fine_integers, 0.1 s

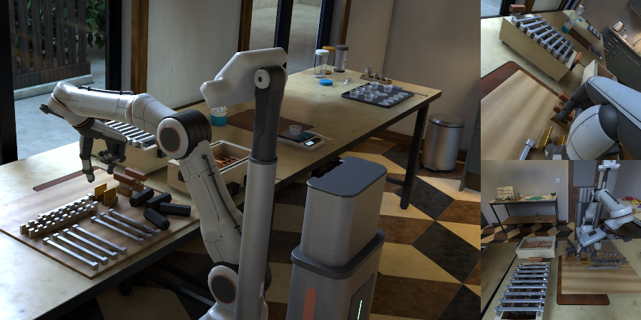R 676 -168 101, -1 -1 -100, -2 -100 1, 33, tips 21 28 177, 21 104 178, 9 62 105, -14 57 94, -30 55 84. Base. Camera -575 1061 867, 49 -79 -38, -83 -55 8
67629,-16786,10074,31302,-290,-108,3326,2135,2835,17651,2146,10400,17814,896,6183,10530,-1397,5725,9393,-2998,5550,8433,0,0,0

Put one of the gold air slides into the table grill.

67844,-16398,9597,31375,-263,-54,3320,2144,2857,17676,2101,10394,17821,807,6194,10488,-1402,5730,9417,-3008,5559,8419,-4,-19,1
